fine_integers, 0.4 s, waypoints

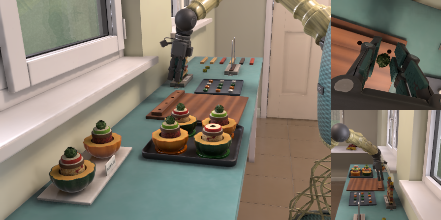R 710 -233 102, 20 -4 -98, -20 -98 0, 28. Camera 571 1182 431, 12 -94 -32, -99 -12 -4
70956,-23309,10182,30932,-3057,3252,2812

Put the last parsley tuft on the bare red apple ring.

67371,-9712,14168,30899,-3035,3249,2665
